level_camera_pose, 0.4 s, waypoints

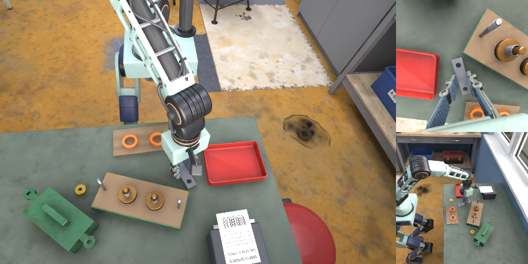R 14 635 288, 0 100 0, -84 0 -54, 27. Base. Camera 660, 7 84 54, 100 -9 0
R504659322500600500416500446027 B500500500

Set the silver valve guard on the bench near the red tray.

R503660322500600500416500446042
